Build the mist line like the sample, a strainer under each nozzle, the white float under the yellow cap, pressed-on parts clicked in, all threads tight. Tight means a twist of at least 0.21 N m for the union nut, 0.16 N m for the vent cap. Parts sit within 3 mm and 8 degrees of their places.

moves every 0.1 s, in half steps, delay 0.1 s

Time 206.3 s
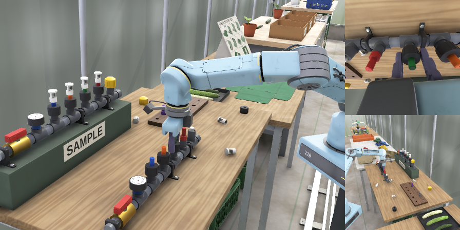C522 R509626501500600501471501404038e588560484

R498500498498494500500
R494500502498466500500
R490500506500436500500
R486500507500410500500
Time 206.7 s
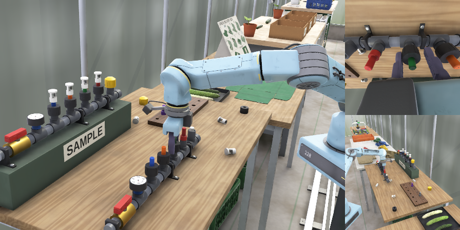C522 R508626501500600500482500402042e587559485

R482500501500396500500
R482500495500392500500
R486500489500392500500
R489500486500392500500
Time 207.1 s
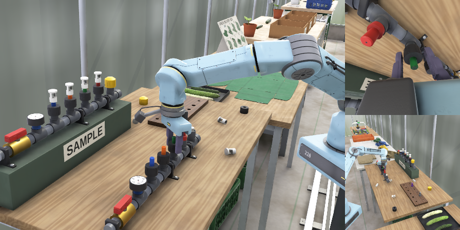C522 R505626501500600500553500415042e584555493

R491500484500392500500
R493500484500392500500
R497498482500390500500
R501498482500392500500
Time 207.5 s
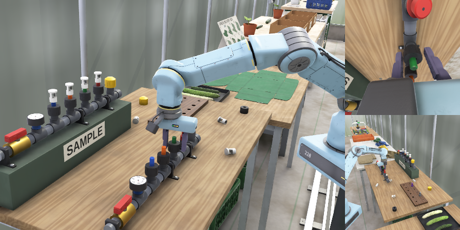C522 R503626498500600501599500483042e582552499

R505500482500390500500
R509500486500392500500
R512500488500392500500e503484514
R514500489500392500500
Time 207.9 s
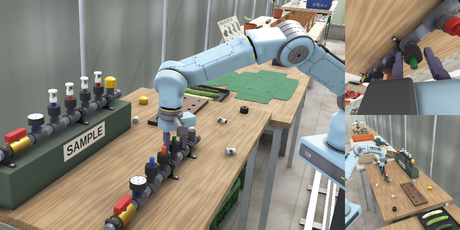C522 R504626494499600500579500562042e581548504

R516500491500392500500
R518500497500390500500
R518500499500390500500
R518500503500392500500
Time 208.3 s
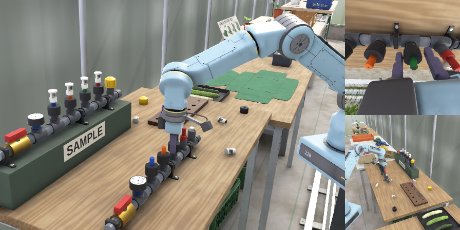C522 R508626492500600500497500600042e581543510

R516500507500390500500
R516500509500392500500
R512500512500392500500
R509500516500392500500
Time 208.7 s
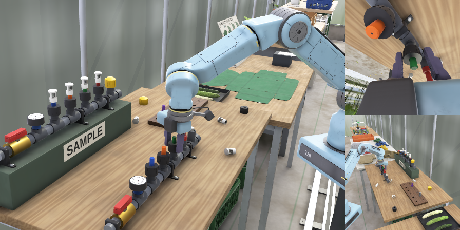C522 R511626493500600500430500572042e581540516

R507500518500392500500
R503500518498392500500
R499500518498392500500
R495500518500392500500
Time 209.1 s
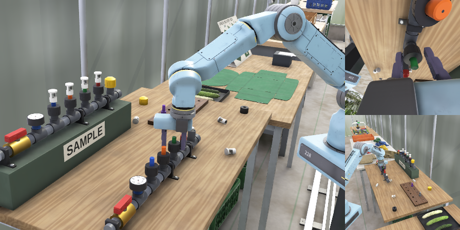C522 R513626497500600500400500497042e580538525

R493500514500396500500
R488500512500396500500
R486500513500398500500
R486500509498406500500
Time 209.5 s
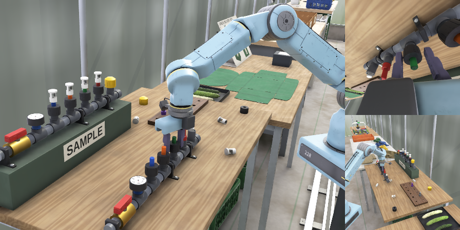C522 R511626500501600500434501425042e577540532

R488500504498418500500
R492502502500450500500
R498500500500480500500
hold
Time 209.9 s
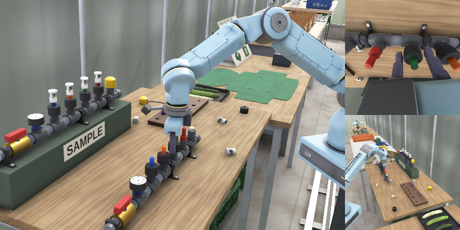C522 R508626501500600500487500401042e574543537

hold
R500500500500502500485
hold
hold
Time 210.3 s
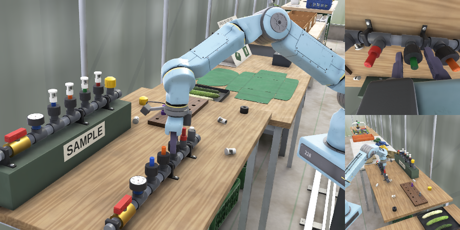C522 R508626501500600500487500401040e574543537

hold
hold
hold
R500500508502502500493
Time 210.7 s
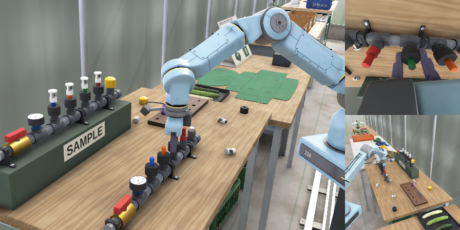C522 R508626500500600500487500401031e574543536

R504502504502526500504
R506502500502558500500
R510502496502582500500
R510502494500598500500
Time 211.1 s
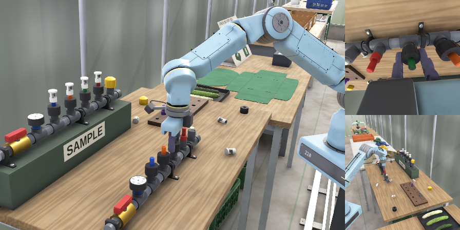C522 R509626500500600500460500409031e575542535

R510502492500604500500
R508502492502604500500
R506502490502606498500
R502502488500606498500
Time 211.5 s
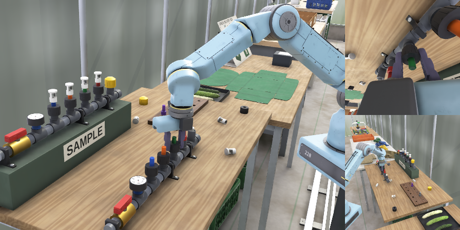C522 R511626498500600500407500464031e578539529

R500502488500608498500
R497502486500610498500
R494502488500610498500
R492502490500608498500
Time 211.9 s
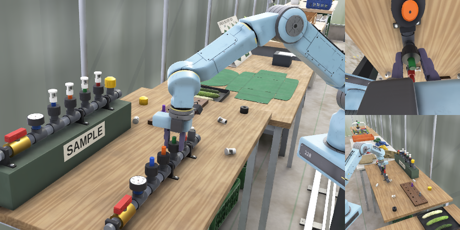C522 R511626495499600500415500553031e581539519

R490502492500608498500
R488502494500610498500
R486502497500608498500
R486502499500608498500
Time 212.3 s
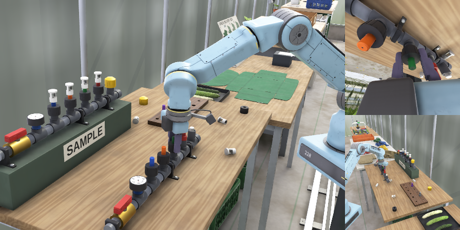C522 R508626493499600500482500598031e581542511

R484502503500608498500
R486502505500608500500
R486502509500608500500e501520470
R488502510500608500500e501522470
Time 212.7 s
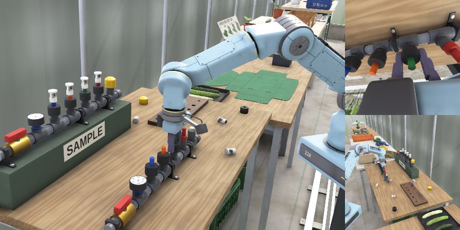C522 R505626494500600500561500579031e581547505

R490502512500608500500e501520476
R493502514500610500500e501518478
R495502516500608500500e503516478
R499502516500608500500e503516476
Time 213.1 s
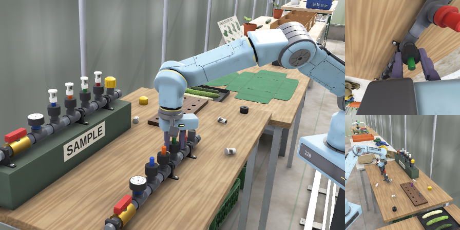C522 R504626496500600500598500519031e582550501

R501502516500610500500
R505502514500608500500
R507502514500608500500
R508502512500608500500
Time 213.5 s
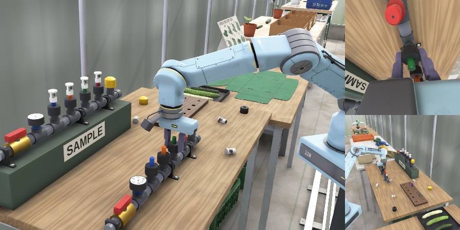C522 R505626499500600501581500441031e583553495

R510502510500610500500
R512502508500608500500
R512502504500600500500
R510502502500586500500
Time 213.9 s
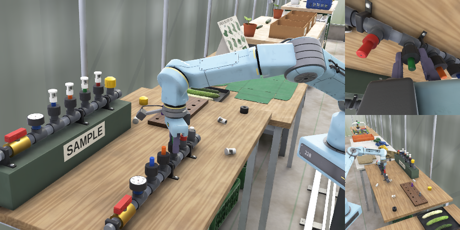C522 R507626501500600500512500401031e586556489

R506502502500558500500
R502502502500526500500
hold
hold
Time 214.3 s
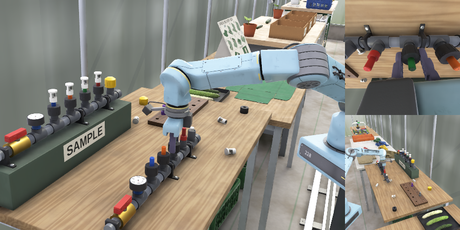C522 R509626501500600500476500403031e587559485

R500500500
hold
hold
hold
R500500500500500500511
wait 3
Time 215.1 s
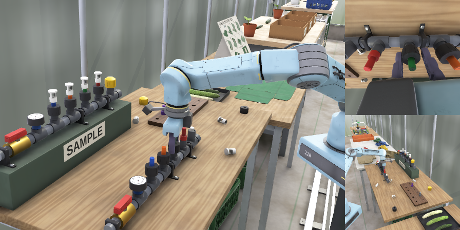C522 R509626501500600500476500403042e588559485

R500500500500496500500
R494502504500470500500
R490502506500438500500
R486500505500414500500
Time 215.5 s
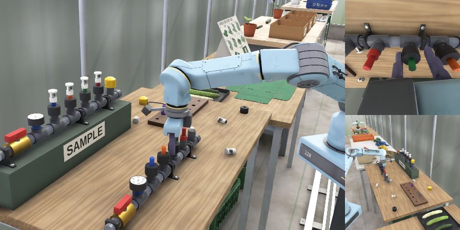C522 R508626501500600501492501400042e586557487

R484500499500400500500
R484500495500394500500
R486500491500392500500
R487500486500392500500
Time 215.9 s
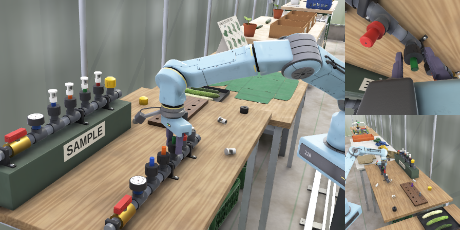C522 R505627501500600501555501417042e584554493

R491500484500392500500
R495500482500392500500
R497498482500392500500
R501500482500392500500
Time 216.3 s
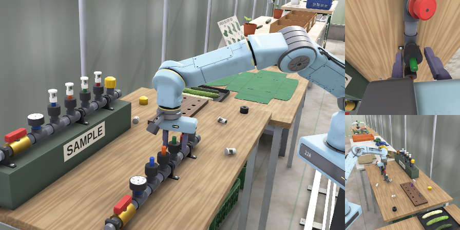C522 R503626498500600500599501485042e582552499

R505500484500394498500
R509500486500394500500
R512500488500392500500
R516500489500390500500
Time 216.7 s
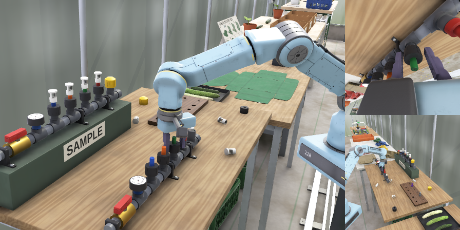C522 R504626494500600500579500562042e581549504

R516500491500392500500
R518500495500392500500
R518500499500392500500
R518500505500392500500
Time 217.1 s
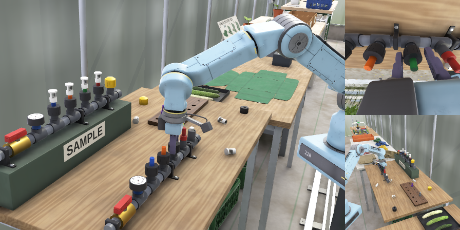C522 R507626492500600500507500600042e581544510

R516500507500392500500
R514500509500392500500
R512500512500392500500
R511498516500392500500
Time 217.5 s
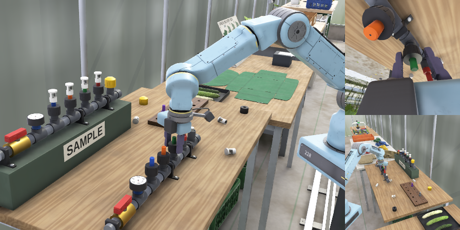C522 R511627493500600500431500572042e581540517

R507500518500392500500
R501500518498392500500
R499500518498392500500
R497500518500396500500
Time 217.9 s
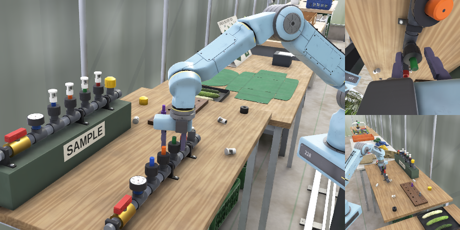C522 R512626497500600500401500487042e579539528

R493502514500398500500
R488502512500396500500
R486500513500396500500
R486498509500404500500
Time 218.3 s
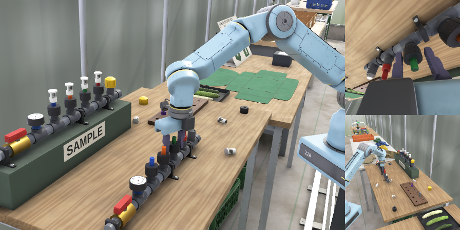C522 R511627500500600500432501427042e576541533

R488500504500418500500
R490500502498446500500
hold
R500500500500496500500
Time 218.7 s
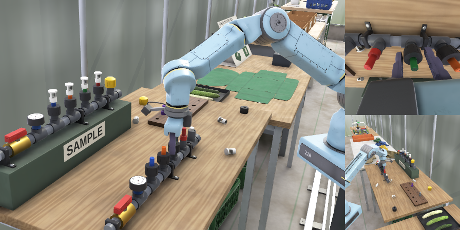C522 R508626502500600500487500401042e574544538

hold
R500500500500502500484
hold
R500502500500500500500
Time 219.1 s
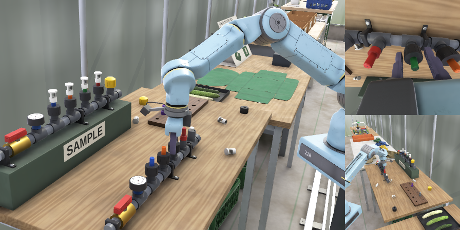C522 R508626502500600500487500401040e574544538

hold
hold
hold
R500500508500502500493
R504502504502524500504
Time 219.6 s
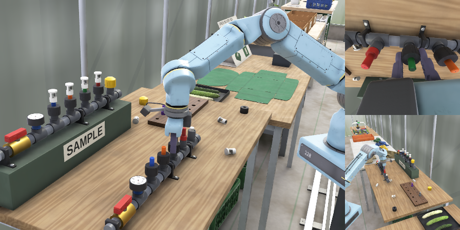C522 R508626500500600500487500401031e574544537

R508502500502558500500
R510502496502584500500
R512502494502596500500
R510502492502604500500
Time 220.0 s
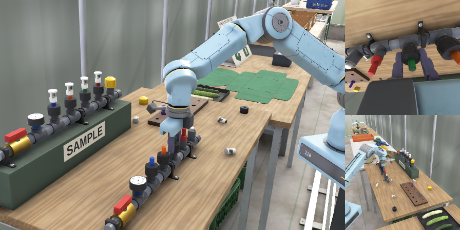C522 R510626500500600500452500413031e575542535

R508502490500604498500
R506502488500604498500
R504502488500606498500
R501502486502608498500
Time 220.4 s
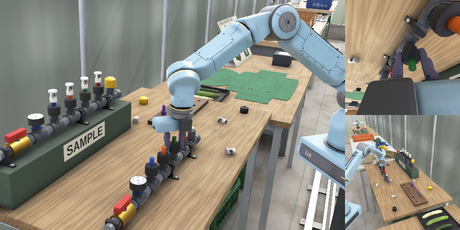C522 R512626498500600500404500473031e578539528

R497502486502612498500e510504454
R493502486500614498500e508508454
R492502488500614498500
R490502490500612498500
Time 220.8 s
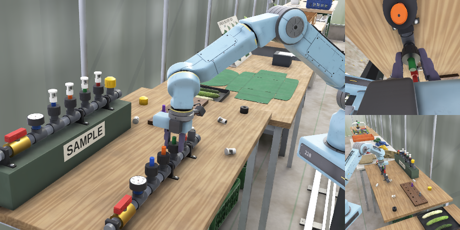C522 R511626495500600500416500554031e580540519

R488502492500614498500
R486502495500614498500
R486502499500614498500
R486502503500612498500
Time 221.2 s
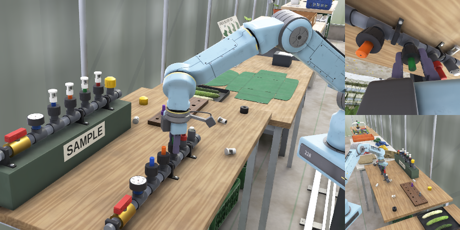C522 R508626493499600500498500600031e581544509

R486502505498614498500
R486502509498614500500
R488502510498614500500
R492502512498612500500
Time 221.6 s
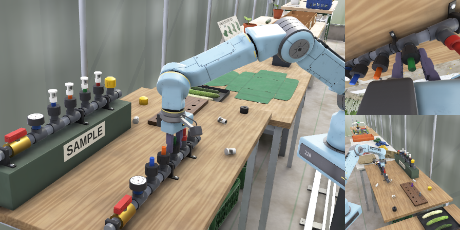C522 R505627494500600500568500574031e581547505

R495502514500614500500
R499502514500614500500
R501502516500614500500
R505502514500612500500
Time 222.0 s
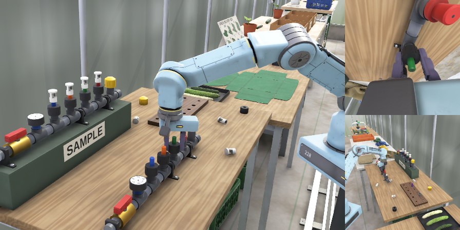C522 R504627497500600500600500495031e582551500

R507502514500614500500
R510502512500612500500
R512502508500614500500
R512502506500610500500e515524461
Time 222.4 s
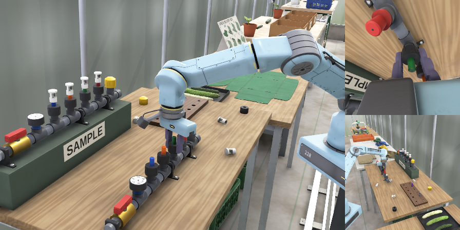C522 R505627500500600500562500421031e584554494

R512502504500592500500
R510502502500576500500
R508502500500558500500
R506502500500540500500
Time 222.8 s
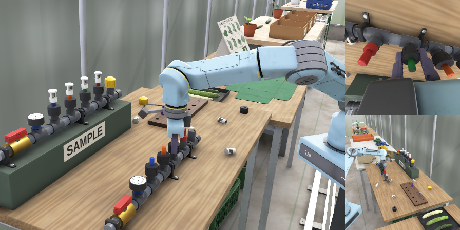C522 R508627501500600500490500400031e587558486

R502502500500522500500
R500502500500510500500
hold
hold
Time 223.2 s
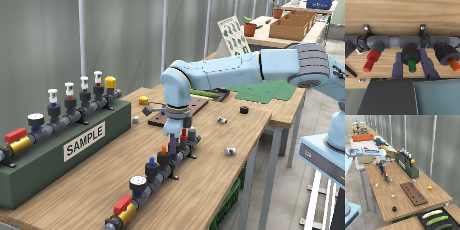C522 R509627501500600500478500402031e588559485

R500502500500504500514
hold
hold
hold
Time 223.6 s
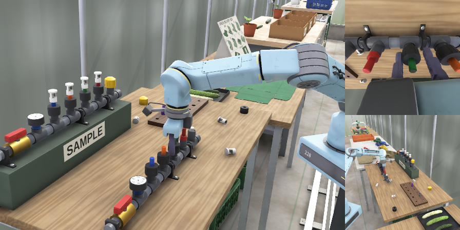C522 R509627501500600500477500403045e588559485

R500496500
R500486502
R500466502
R500436502
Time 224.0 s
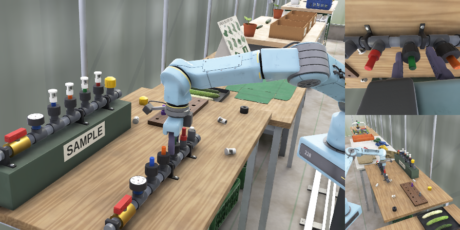C522 R509623501500600500476500403045e588557486

R504418510500494500500
R519420531500476500500
R534438557500456500500
R549470578500438500500
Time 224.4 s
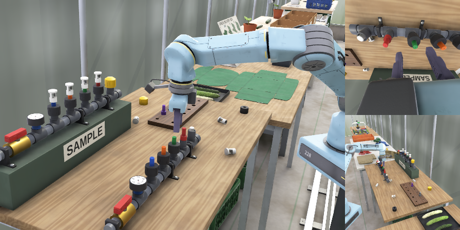C522 R512608506499600500489500401045e591548489

R558498592500428500500
R560512596502424498500
R562516596502422498500
R562518596500422500500
